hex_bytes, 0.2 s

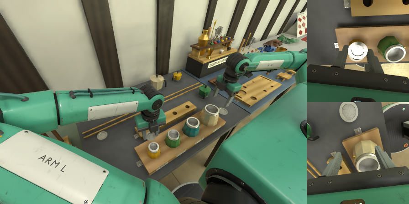R 358 479 545, -1 100 0, 37 0 -93, 76. L -12 499 337, -1 100 0, 94 1 34, 43. Base. Camera 619, 0 68 74, 100 0 0

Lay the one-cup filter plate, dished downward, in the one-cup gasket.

A197A391A81181182E4EB6DA82186D800800800A9C800800800
